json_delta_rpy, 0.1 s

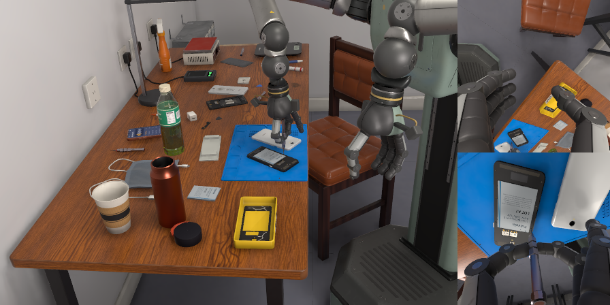R 412 -163 59, -5 7 -100, -80 -60 0, 5, tips 0 -13 129, 23 81 144, 0 10 131, -23 81 144. L 472 291 216, 18 0 -98, 98 -2 18, 52, tips 0 36 145, 23 -34 146, 0 -34 146, -23 -34 146. Base. Camera 1056 971 770, -33 -80 -49, -90 42 -8

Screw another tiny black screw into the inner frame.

{"right": {"position": {"x": -0.2, "y": 1.7, "z": 0.1}, "rotation": {"roll": -0.5, "pitch": 0.2, "yaw": -12.5}, "grip": 0.00}, "left": {"grip": 0.41}}
